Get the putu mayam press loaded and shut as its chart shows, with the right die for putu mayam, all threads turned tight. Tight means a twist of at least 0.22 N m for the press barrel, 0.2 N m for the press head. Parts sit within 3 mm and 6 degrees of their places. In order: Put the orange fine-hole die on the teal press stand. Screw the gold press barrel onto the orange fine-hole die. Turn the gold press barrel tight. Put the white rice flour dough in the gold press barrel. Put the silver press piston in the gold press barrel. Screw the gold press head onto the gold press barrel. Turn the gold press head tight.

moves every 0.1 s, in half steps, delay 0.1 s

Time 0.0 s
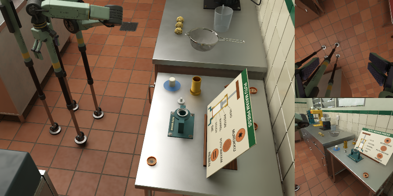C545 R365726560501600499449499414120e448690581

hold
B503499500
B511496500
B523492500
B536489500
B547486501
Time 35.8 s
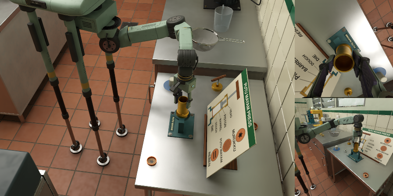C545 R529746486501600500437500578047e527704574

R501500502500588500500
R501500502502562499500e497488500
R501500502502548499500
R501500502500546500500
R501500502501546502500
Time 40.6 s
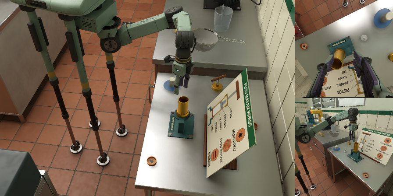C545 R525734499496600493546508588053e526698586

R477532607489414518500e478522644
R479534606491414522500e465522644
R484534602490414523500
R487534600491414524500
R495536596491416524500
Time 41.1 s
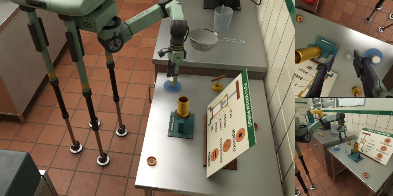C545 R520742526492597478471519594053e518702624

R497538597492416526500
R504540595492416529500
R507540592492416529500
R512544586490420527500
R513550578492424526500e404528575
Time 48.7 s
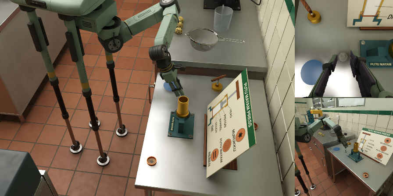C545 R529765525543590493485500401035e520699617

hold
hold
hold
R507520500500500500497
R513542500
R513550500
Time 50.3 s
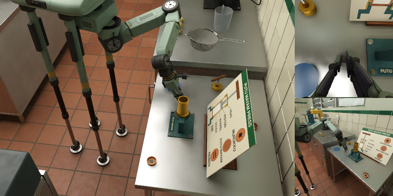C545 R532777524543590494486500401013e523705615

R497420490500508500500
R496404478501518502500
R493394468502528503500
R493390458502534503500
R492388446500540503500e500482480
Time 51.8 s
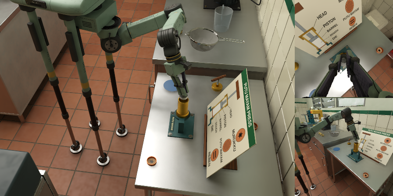C545 R529729486529590468425501434013e525697592

hold
R501504502
R503508500
R502514499
R500518500
R500520500
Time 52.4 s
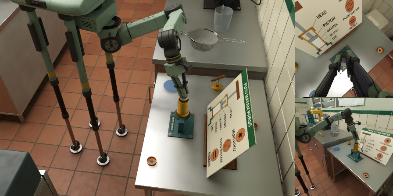C545 R529731486529590468425500434013e526698592

R500520500
R500520500
R500520500
R500512500
R500506500
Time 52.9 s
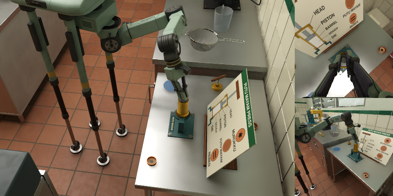C545 R529736486529590468425501434013e526700593

hold
hold
R500500500500500500511
hold
hold
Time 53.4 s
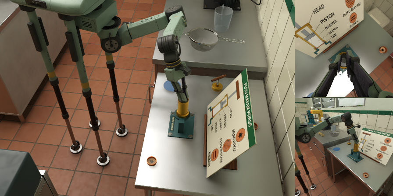C545 R529737486529590468425501434014e526700593

hold
hold
hold
R501498502
R506480511498494501500
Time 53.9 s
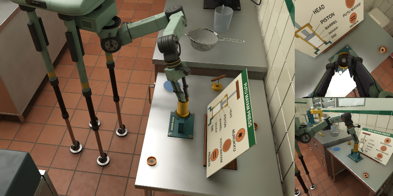C545 R529736486529590468425501434023e526700593

R515464526497484502500
R540476553494466505500
R568502577489450508514
R583522588486440511500
R584528589484438509500e490528577
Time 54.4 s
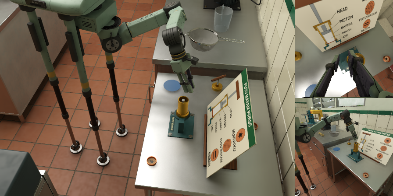C545 R539733498534589470445493416026e525699602

R580528587486440508500
R583530588484442509500
R585528584486444511500
R588530581488444514500
R591530574492448516500
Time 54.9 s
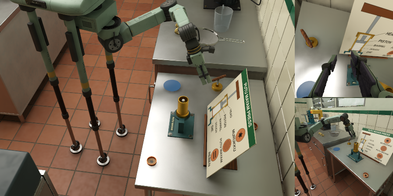C545 R560740520539589477495477403038e521706620

R598532571496450521500
R600532560500458527500
R602534549507464532500
R593532530512476536500
R578528514515486536500
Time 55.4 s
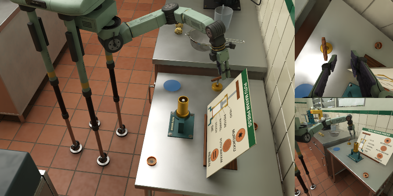C545 R585749536523597490538482409038e523710619

R568528507515492534500
R547536502511496524500
R526540501508500514500
R512526499
hold
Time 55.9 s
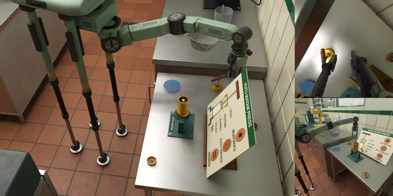C545 R598758538500600500545500411038e529712596

R502500499
R500500500500500500500
hold
hold
R484482512
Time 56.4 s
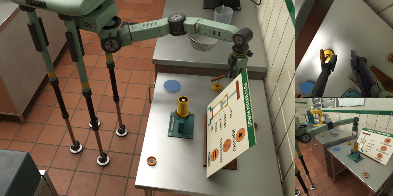C545 R598758538500600500545500411038e529713594

R468470527
R446474548
R432496559e478510604
R440516553e478520591
R458526534e486520555
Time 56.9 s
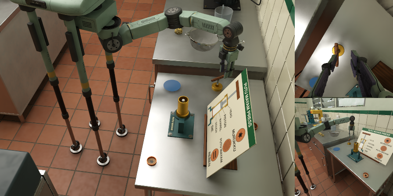C545 R587755548501600500545500411038e526711609

R479522516e494512525
Re497506510
hold
hold
R502518499500500500496
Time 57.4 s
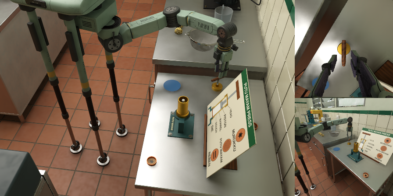C545 R583758551500600500545500411038e524714617

R502536499
R500546500500502500500
R500544500
R500540500
R500534500500500500473
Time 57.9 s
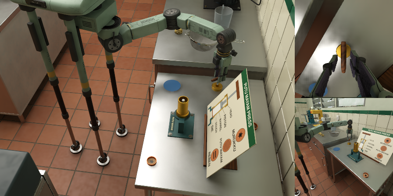C545 R583767551500600500544500410034e524718618

R500520500
hold
hold
R500500500
hold
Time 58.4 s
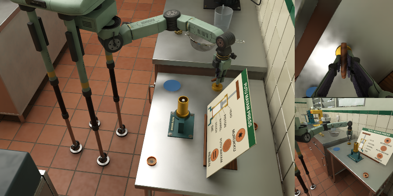C545 R583771551500600500544500410014e524720619

hold
R499476498
R496448495
R485422484500504500500
R474410469500510500500
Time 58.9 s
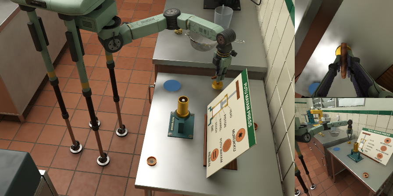C545 R583764550500600500544500410013e524718618

R460408453500516500500e496432475
R451412442500518500500e494430469
R444414432500520500500
R442416429500522500500
R439422428500522500500
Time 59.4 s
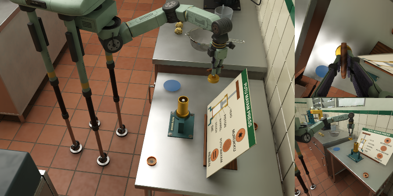C545 R571742536501600500530500405013e524703611

R438430427498522501500
R433436420500522503500
R433444420501522502500
R429452416500522500500
R427460412499522498500
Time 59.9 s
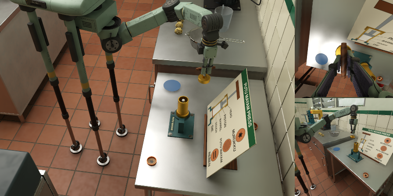C545 R555725517500600501510501401013e524694598

R426470411500522500500
R423480410498522501500
R424492412498522501500
R429500416500520500500
R445510434500516500500
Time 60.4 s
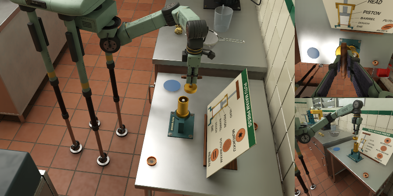C545 R536720493500600500491500400013e522689580

R464518459
R484514482498504501500
hold
hold
R500500500
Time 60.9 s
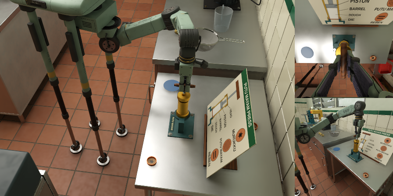C545 R529723486500600500485500401013e521690571

hold
R500502500
R500502500
R500510500
R500514500e507514502
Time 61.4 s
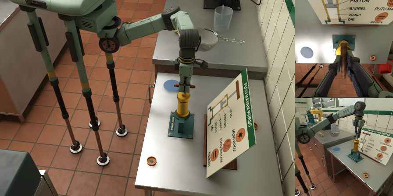C545 R529724486500600500485500401013e522690571

R500514500
R500510500
R498508501
R498506501
R500504500
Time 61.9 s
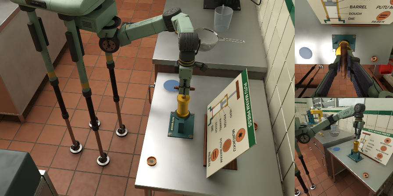C545 R529727486500600500485500401013e523692572

hold
hold
R502498499500530500500
R500498500500564500500
R500500500500596500500
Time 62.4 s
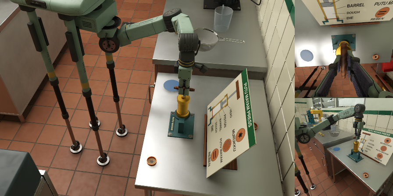C545 R529727486500600500471500404013e523693572

R500500500500614500500
R499498498500626500500e502508499
R499498498500628500500e498498501
R500498500500626500500
R500498500500628500500e500498503
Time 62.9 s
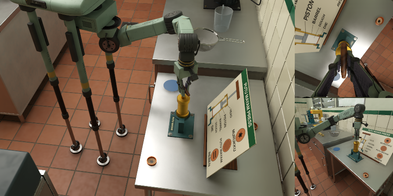C545 R529728486500600500403500475013e524696571

R500498500500626500500
R499500498500618500540
R499500498500576500540
R500500500500536500540
R500500500500506500540
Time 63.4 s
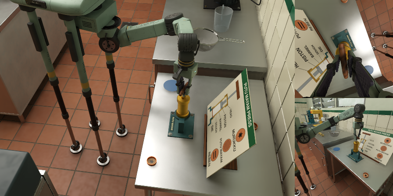C545 R529727485500600500420500560024e525697570

R498500497500498500540
R493502490500496500540
R486502485500496500535
R476500485500484500500
R464498489500470500500
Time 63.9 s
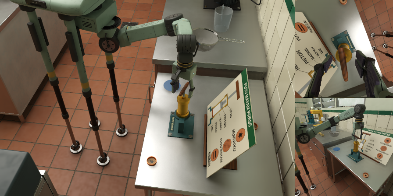C545 R527728483500600500419500559068e524697569

R456500491500462500500
R451500494500462500500
R447500500498462501500
R444500509498462501500
R452500523501462502500
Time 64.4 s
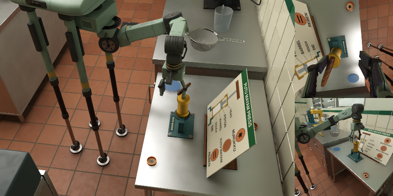C545 R515728482501600499404501529081e523695568

R466500535501462502500
R493498540500462500500
R516498541500462500500
R540500530501460502500
R552502513500462503500
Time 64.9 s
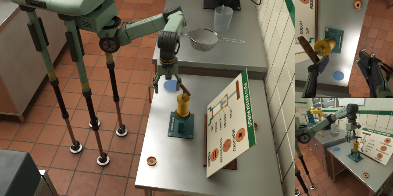C545 R512728491501600500400501496080e523692576

R560502490500462500500
R562502469500460500500
R549500448500462500500
R534500435500462500500
R510500427499462498500
